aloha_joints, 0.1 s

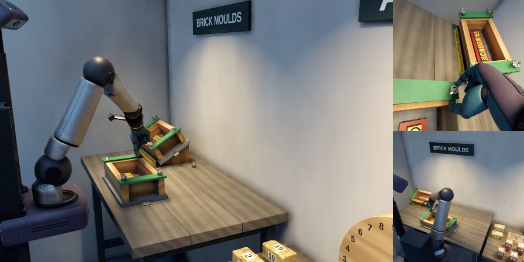R joints 9 28 53 104 -20 24 -8, 455 323 118, 0 0 -100, 54 84 0, 24, tips 15 21 124, 17 75 126, 7 44 74, -10 40 66, -21 39 59. Torso joints 613. Base. Camera -69 -1269 575, 45 87 -22, 89 -46 -2
[0.165, 0.494, 0.929, 1.812, -0.351, 0.423, -0.140, 0.25, 0.015, 0.021, 0.124, 0.017, 0.075, 0.126, 0.007, 0.044, 0.074, -0.010, 0.040, 0.066, -0.021, 0.039, 0.059, 0.613, 0.000, 0.000, 0.000]

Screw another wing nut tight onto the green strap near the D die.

[0.239, 0.494, 0.966, 1.830, -0.331, 0.426, -0.188, 0.24, 0.015, 0.021, 0.124, 0.015, 0.073, 0.125, 0.007, 0.043, 0.073, -0.010, 0.040, 0.066, -0.021, 0.039, 0.058, 0.613, 0.000, 0.000, 0.001]
